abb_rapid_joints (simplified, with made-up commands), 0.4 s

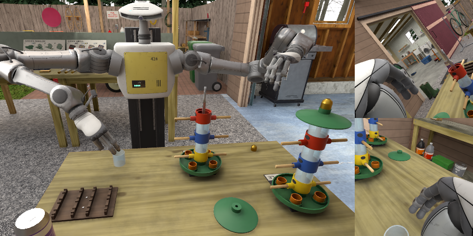R joints 69 82 -86 136 56 -29 69, 521 -168 93, -18 38 -91, 90 43 0, 61, tips 12 12 134, 26 89 135, 7 89 136, -11 43 71. L joints 15 78 22 106 123 -69 -30, 551 433 313, 30 -40 -87, -51 70 -50, 66, tips 12 -10 134, 25 -92 136, 7 -92 135, -11 -44 72. Torso joints 573. Base. Camera 1238 -66 513, -89 19 -41, 20 98 1
T_ROB_R: MoveAbsJ [69.4,81.7,-86.4,135.7,56.0,-28.9,68.9], v10, fine, tool0;
T_ROB_R: g_MoveTo 60.6;
T_ROB_R: Set_thumb [12.2,12.2,134.4];
T_ROB_R: Set_index [25.6,89.1,135.4];
T_ROB_R: Set_middle [7.3,89.0,135.7];
T_ROB_R: Set_ring [-10.7,43.2,71.2];
T_ROB_L: MoveAbsJ [14.5,78.1,21.8,105.9,122.7,-68.6,-29.6], v10, fine, tool0;
T_ROB_L: g_MoveTo 65.7;
T_ROB_L: Set_thumb [11.9,-10.0,134.0];
T_ROB_L: Set_index [25.5,-91.8,135.5];
T_ROB_L: Set_middle [7.2,-92.0,135.1];
T_ROB_L: Set_ring [-10.7,-43.7,71.5];
Set_torso [573.4];
Set_base [0.0,0.0,0.0];

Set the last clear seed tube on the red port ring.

T_ROB_R: MoveAbsJ [69.1,81.9,-86.5,135.5,56.0,-28.3,68.4], v10, fine, tool0;
T_ROB_R: g_MoveTo 60.5;
T_ROB_R: Set_thumb [12.0,12.1,134.4];
T_ROB_R: Set_index [25.6,89.3,135.4];
T_ROB_R: Set_middle [7.3,89.1,135.7];
T_ROB_R: Set_ring [-10.6,43.5,71.0];
T_ROB_L: MoveAbsJ [14.6,78.1,21.7,105.9,122.7,-68.6,-29.6], v10, fine, tool0;
T_ROB_L: g_MoveTo 66.2;
T_ROB_L: Set_thumb [12.0,-10.1,134.0];
T_ROB_L: Set_index [25.4,-92.0,135.5];
T_ROB_L: Set_middle [7.2,-92.2,135.2];
T_ROB_L: Set_ring [-10.7,-43.6,70.8];
